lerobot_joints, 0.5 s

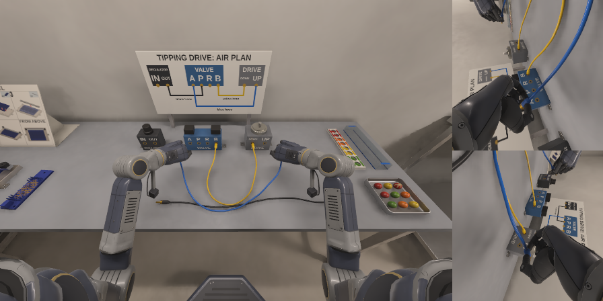R joints 46 24 -37 104 46 -68 -95, 571 -232 106, 78 -21 -59, 25 97 -2, 2, tips 18 34 107, 18 58 108, 7 45 62, -11 43 56, -22 42 51. L joints 42 22 -40 107 38 -65 -87, 569 195 105, 78 23 -59, -27 96 1, 1, tips 17 -36 105, 18 -58 108, 7 -45 62, -11 -43 55, -22 -42 50. Torso joints 576. Base. Head 0 46. Camera 114 0 588, 70 0 -72, 0 -100 0
{"right_j1.pos": 46.0, "right_j2.pos": 23.8, "right_j3.pos": -36.6, "right_j4.pos": 104.2, "right_j5.pos": 45.7, "right_j6.pos": -67.9, "right_j7.pos": -95.1, "right_grip.pos": 2, "right_thumb_x.pos": 18.1, "right_thumb_y.pos": 34.3, "right_thumb_z.pos": 106.6, "right_index_x.pos": 18.4, "right_index_y.pos": 58.5, "right_index_z.pos": 108.1, "right_middle_x.pos": 6.5, "right_middle_y.pos": 44.8, "right_middle_z.pos": 62.1, "right_ring_x.pos": -10.5, "right_ring_y.pos": 43.4, "right_ring_z.pos": 55.6, "right_little_x.pos": -22.1, "right_little_y.pos": 41.7, "right_little_z.pos": 51.1, "left_j1.pos": 42.3, "left_j2.pos": 22.2, "left_j3.pos": -40.3, "left_j4.pos": 106.8, "left_j5.pos": 38.0, "left_j6.pos": -64.8, "left_j7.pos": -87.2, "left_grip.pos": 1, "left_thumb_x.pos": 16.6, "left_thumb_y.pos": -36.0, "left_thumb_z.pos": 105.3, "left_index_x.pos": 18.3, "left_index_y.pos": -58.2, "left_index_z.pos": 107.6, "left_middle_x.pos": 6.5, "left_middle_y.pos": -45.1, "left_middle_z.pos": 62.3, "left_ring_x.pos": -10.5, "left_ring_y.pos": -43.4, "left_ring_z.pos": 55.4, "left_little_x.pos": -22.0, "left_little_y.pos": -41.8, "left_little_z.pos": 50.5, "t1.pos": 575.7, "forward.pos": 0.0, "left.pos": 0.0, "turn_left.pos": 0.0, "pan.pos": 0.0, "tilt.pos": 45.8}

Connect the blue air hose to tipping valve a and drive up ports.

{"right_j1.pos": 38.1, "right_j2.pos": 36.3, "right_j3.pos": -36.9, "right_j4.pos": 84.4, "right_j5.pos": 61.0, "right_j6.pos": -67.6, "right_j7.pos": -104.6, "right_grip.pos": 0, "right_thumb_x.pos": 20.0, "right_thumb_y.pos": 52.3, "right_thumb_z.pos": 95.6, "right_index_x.pos": 22.2, "right_index_y.pos": 40.6, "right_index_z.pos": 96.1, "right_middle_x.pos": 6.5, "right_middle_y.pos": 44.8, "right_middle_z.pos": 62.8, "right_ring_x.pos": -10.8, "right_ring_y.pos": 43.8, "right_ring_z.pos": 55.3, "right_little_x.pos": -21.4, "right_little_y.pos": 41.1, "right_little_z.pos": 51.8, "left_j1.pos": 37.9, "left_j2.pos": 36.1, "left_j3.pos": -39.0, "left_j4.pos": 85.8, "left_j5.pos": 59.9, "left_j6.pos": -66.1, "left_j7.pos": -101.9, "left_grip.pos": 0, "left_thumb_x.pos": 20.1, "left_thumb_y.pos": -52.3, "left_thumb_z.pos": 96.6, "left_index_x.pos": 22.6, "left_index_y.pos": -40.4, "left_index_z.pos": 95.9, "left_middle_x.pos": 6.5, "left_middle_y.pos": -45.0, "left_middle_z.pos": 61.9, "left_ring_x.pos": -10.8, "left_ring_y.pos": -43.7, "left_ring_z.pos": 55.2, "left_little_x.pos": -21.6, "left_little_y.pos": -41.7, "left_little_z.pos": 50.4, "t1.pos": 575.6, "forward.pos": 0.1, "left.pos": 0.0, "turn_left.pos": 0.0, "pan.pos": -0.1, "tilt.pos": 45.7}
